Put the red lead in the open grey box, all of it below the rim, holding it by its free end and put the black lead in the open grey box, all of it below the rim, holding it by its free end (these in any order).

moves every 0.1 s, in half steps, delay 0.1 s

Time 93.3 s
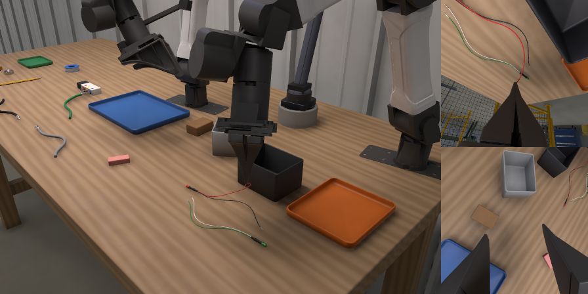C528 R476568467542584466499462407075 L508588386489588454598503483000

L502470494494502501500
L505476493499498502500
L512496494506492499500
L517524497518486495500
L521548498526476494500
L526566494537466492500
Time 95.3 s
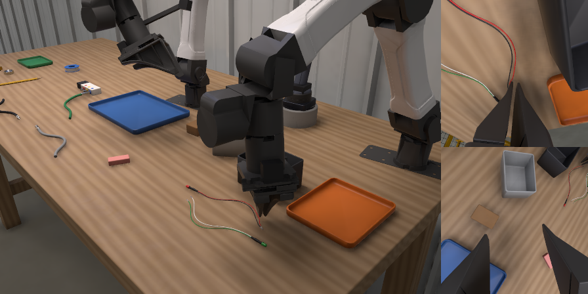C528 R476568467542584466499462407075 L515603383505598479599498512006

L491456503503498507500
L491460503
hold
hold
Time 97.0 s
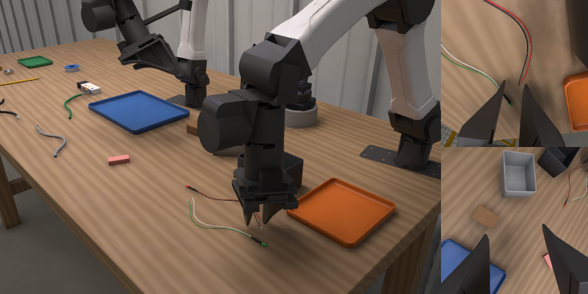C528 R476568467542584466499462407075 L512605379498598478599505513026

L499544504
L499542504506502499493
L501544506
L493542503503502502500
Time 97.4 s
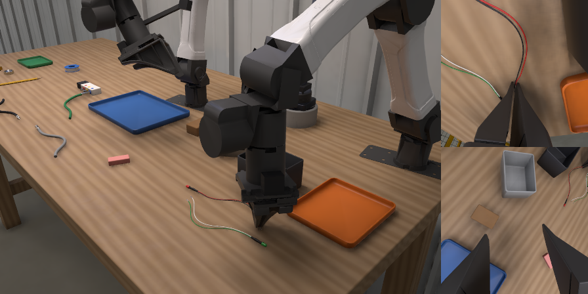C528 R476568467542584466499462407075 L513606379499598479599503512005

L493542503503502502495
hold
hold
hold
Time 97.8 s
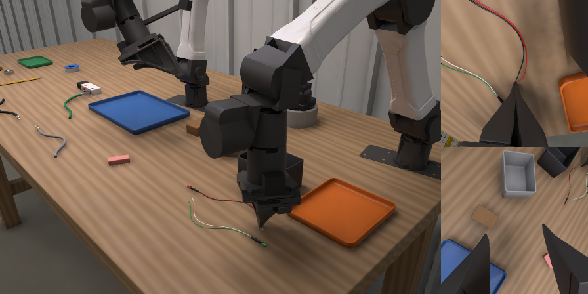C528 R476568467542584466499462407075 L514606379500598479599503512000

L483518496494504505500
L480492494484510509500
L479458495474520509500
L477424498464530509500
L469394506454538510500
L465372508450542512500
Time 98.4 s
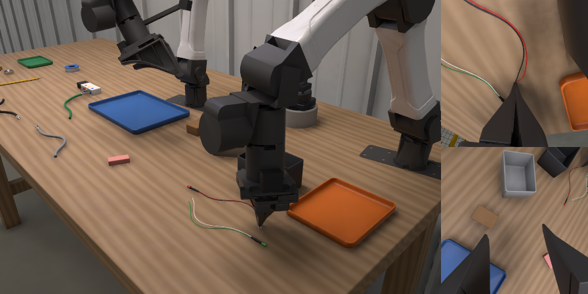C528 R476568467542584466499462407075 L513605380499597474600503507000

L466374503452540510500
L468392497455532508500
L475422490465522505500
hold
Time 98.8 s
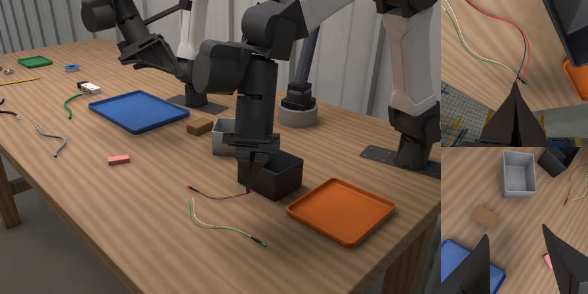C528 R476568467542584466499462407075 L508590383488590459599507487000

hold
hold
L486458485489504509500
hold
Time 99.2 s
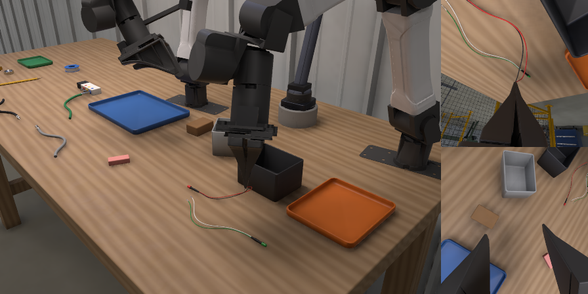C528 R476568467542584466499462407075 L508588383488588453598504483000

hold
hold
L481470506493508500500
L475476526494512491500
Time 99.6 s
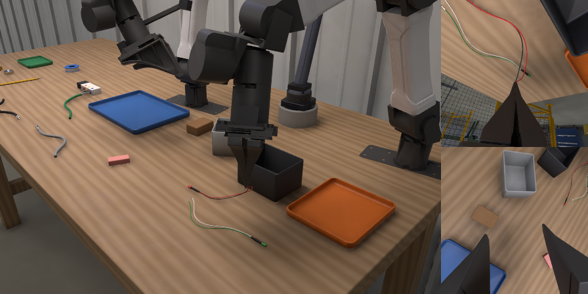C528 R476568467542584466499462407075 L508588383488588453598503482000

L460468543491520489500
L450464558488528486500
L440462565485534487500
L433454568482538487500
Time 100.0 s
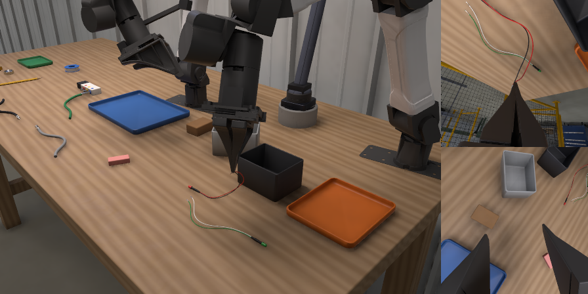C528 R476568467542584466499462407075 L501583388483586451597505475000

L427436566478544490500
L431424564479546492500
L443420565483550493500
L459418566489552492500
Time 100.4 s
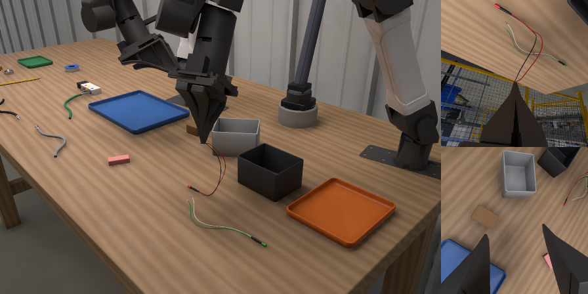C528 R476568467542584466499462407075 L489573399473582449590503457000

L480414567491554492500
L500408566494554491500
L525406573496554492500
L543408581498554492500
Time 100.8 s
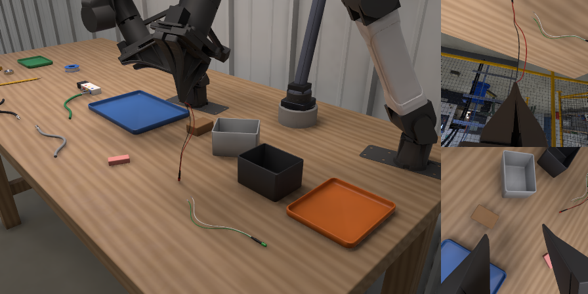C528 R476568467542584466499462407075 L481557408458577452578504438000

L563422595499554487500
L579428611501556488500
L588426622503558492500
L586428628504558498500
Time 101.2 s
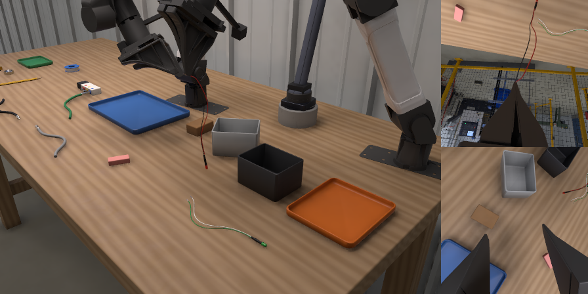C528 R476568467542584466499462407075 L485549419452579461563499422000

L575446623503556502500
L560474613502554504500
L547502596503554502500
L535518580502554504500
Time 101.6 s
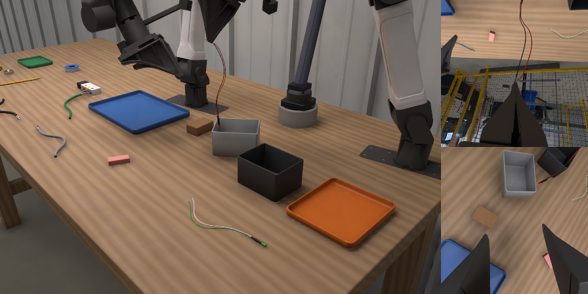C528 R476568467542584466499462407075 L495540438443578475541501409000

L519526560503552507500
L506532541504552508500
L485546526504550505500
L459562518504550501500
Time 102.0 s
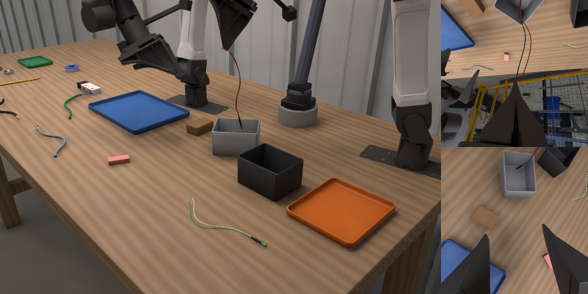C528 R476568467542584466499462407075 L500546446442580486523500403000

L426562512503548502500
L403560506502546504500
L410584520502542497500
L437606541501538488500
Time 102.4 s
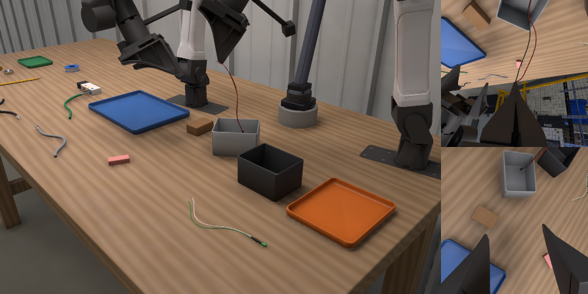C528 R476568467542584466499462407075 L496554447442581499502500400000

L476604559500528486500
L509596565497520486500
L534596553498514482500
L542596531498512479500
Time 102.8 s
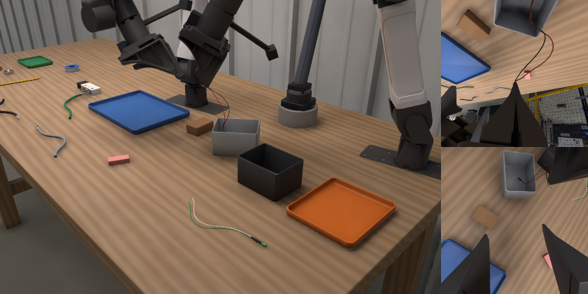C528 R476568467542584466499462407075 L490567451447585505490500401000

L538588505500506478500
L531578490501504481500
L520558492
hold
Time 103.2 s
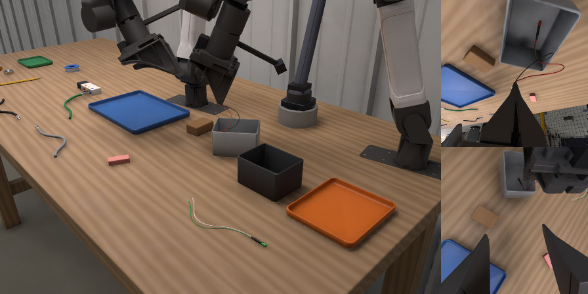C528 R476568467542584466499462407075 L497579455457590506485499401000

L499524497
hold
hold
L497514501504504498500
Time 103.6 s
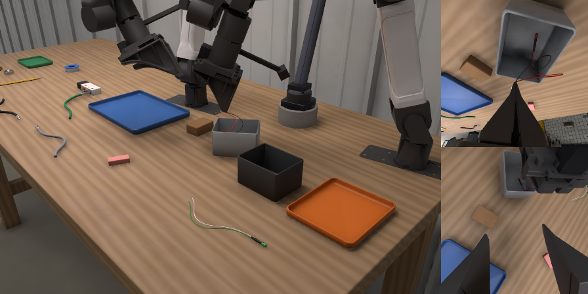C528 R476568467542584466499462407075 L499583454460591506485500401000

L499514502
hold
hold
L502504508502502504500
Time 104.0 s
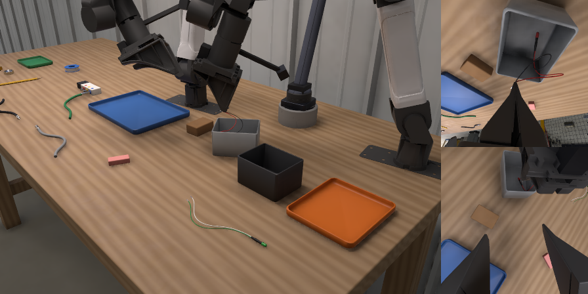C528 R476568467542584466499462407075 L499583454460591507485500401000

L508498513502500508500
L523506516500498510500
L540514513
L544520506501498513500
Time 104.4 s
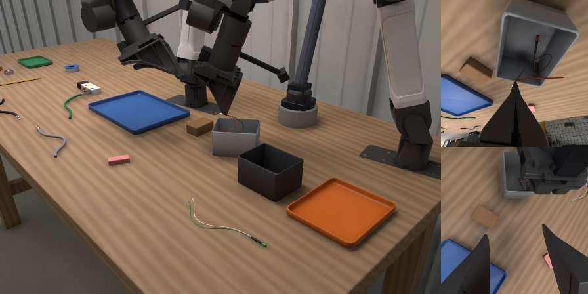C528 R476568467542584466499462407075 L500585455460591506485500401000

L535532495
L519550484501496513500
L505568479502496511500
L492568480502498508500
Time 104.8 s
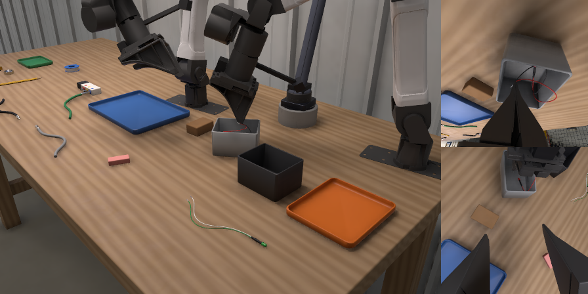C528 R476568467542584466499462407075 L509591455461592507484500401000

L483558483
L476538488503500509500
hold
hold
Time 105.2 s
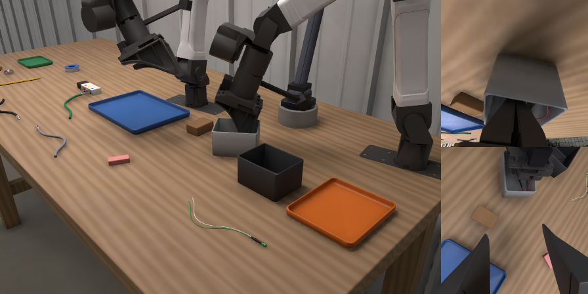C528 R476568467542584466499462407075 L509599452459591506486500401000

L494522498500504500500
hold
hold
hold
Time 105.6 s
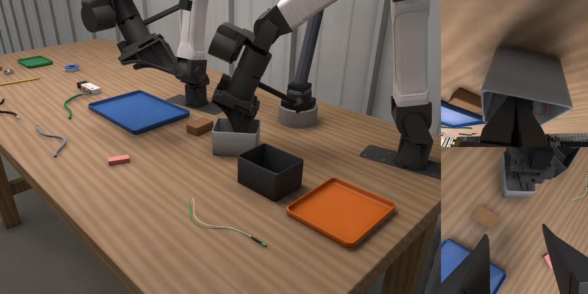C528 R476568467542584466499462407075 L507599452456590507486501401000

hold
hold
hold
hold
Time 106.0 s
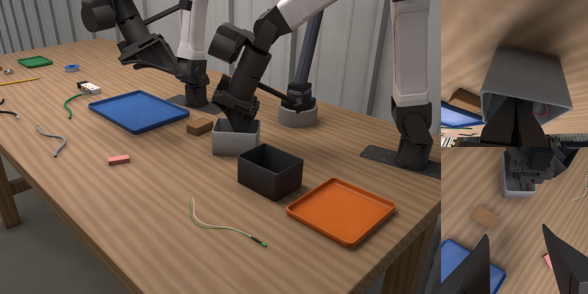C528 R476568467542584466499462407075 L507600452457590507485501401000

hold
hold
hold
hold
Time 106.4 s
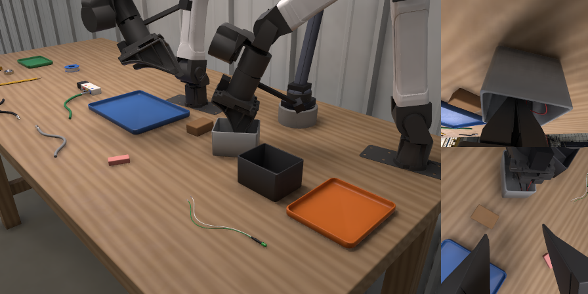C528 R476568467542584466499462407075 L507600452457590507485501401000

L499526497499502497500
L494530498500502500512
L487530498501502503500
L478526497502500508500
L467508494500500514500
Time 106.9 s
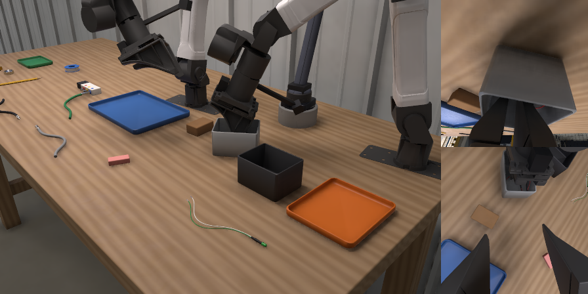C528 R476568467542584466499462407075 L506600453455589507486501401012

L459484493501500520500
L467450492
L484416489
L497378486
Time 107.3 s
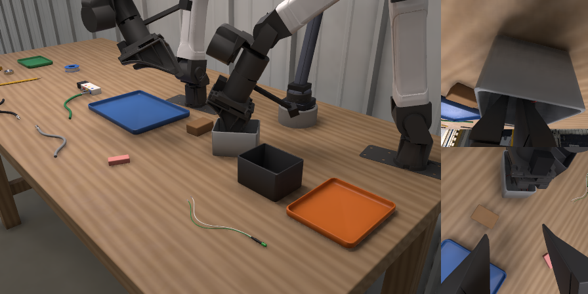C528 R476568467542584466499462407075 L503600452451587507486501401012

L513346485
L543340481
L578362476498500503538
L606404474496500492500
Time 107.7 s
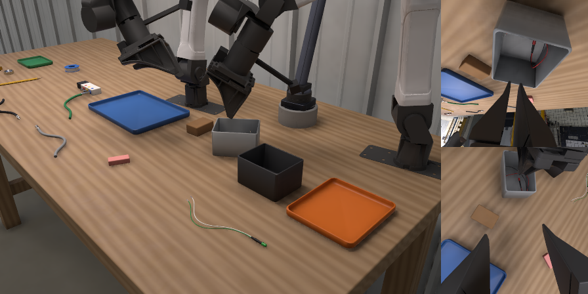C528 R476568467542584466499462407075 L503581452445583509486501401012

L613442474
L591468481
L565488484494500488500
hold
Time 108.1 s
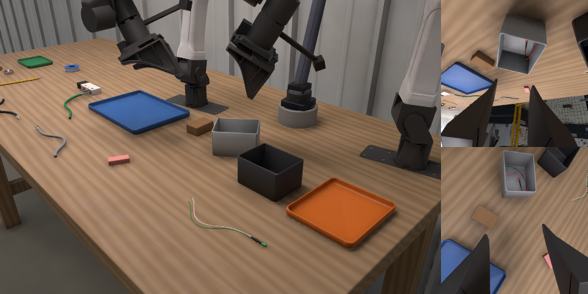C528 R476568467542584466499462407075 L514570449445583509486501401050

hold
hold
L522510493
hold
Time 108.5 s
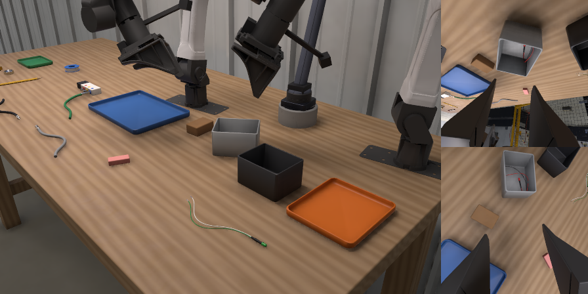C528 R476568467542584466499462407075 L516570449447585508486501401050

hold
hold
hold
hold
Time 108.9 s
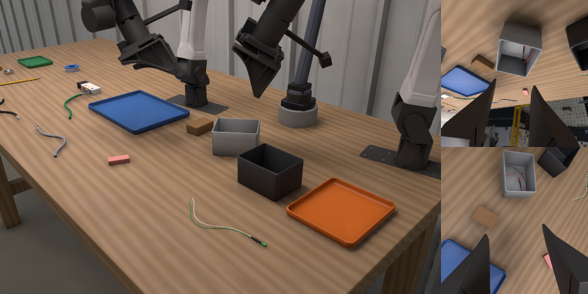C528 R476568467542584466499462407075 L517570449448585508486501401050

hold
hold
hold
hold
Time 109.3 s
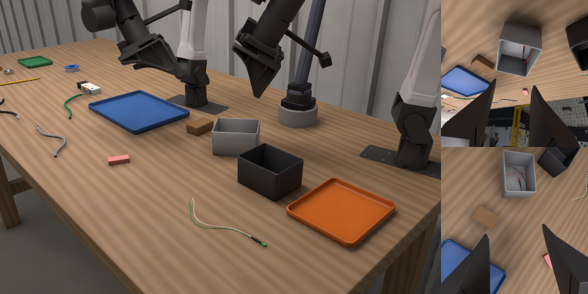C528 R476568467542584466499462407075 L517570449448585508486501401050

done
